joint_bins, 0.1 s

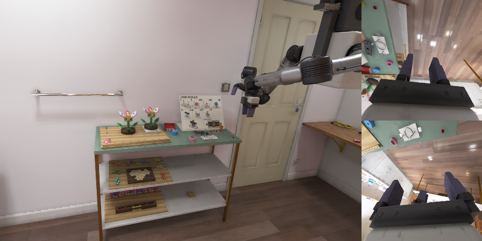R joints 7 29 -11 134 39 -101 -53, 407 -225 1024, 39 26 -88, -92 7 -38, 94. L joints 81 14 -106 95 79 -73 -96, 468 -11 972, 0 0 -100, 0 100 0, 39. Torso joints 775. Base. Camera 1123 980 1280, -25 -91 -32, -97 24 8

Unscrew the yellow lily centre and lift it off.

128 128 128 128 128 128 128 255 128 128 128 128 128 128 128 105 128 146 130 119
